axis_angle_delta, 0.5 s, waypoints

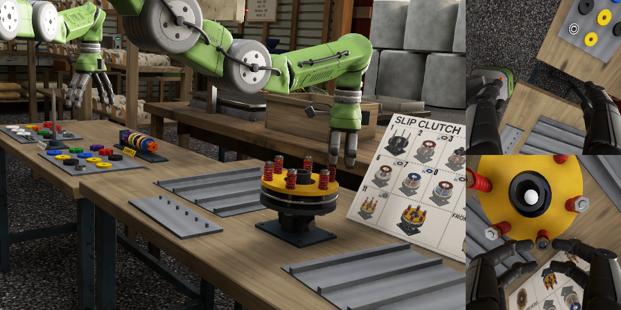R 611 -405 978, -1 0 -100, 91 41 0, 24, tips 19 -21 130, 18 20 130, -18 17 129, -18 -17 129. L 622 415 1036, 1 0 -100, 100 9 1, 126, tips 19 74 147, 18 -74 147, -18 -74 146, -18 74 147. Base. Camera -482 -799 1250, 83 52 -22, 54 -84 6

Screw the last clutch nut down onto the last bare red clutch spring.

right position: 1.0 1.7 0.0; rotation: 0.00 0.00 1.00 66.6; gripper: 2.4; thumb: 0.0 0.1 0.0; index: 0.0 0.1 0.0; middle: 0.0 0.2 0.1; ring: 0.0 -0.3 0.1
left position: 0.0 0.0 0.0; thumb: 0.0 -0.1 0.1; index: 0.0 0.1 0.0; middle: 0.0 0.0 0.0; ring: 0.0 0.1 -0.1
base: 0.0 0.0 0.0
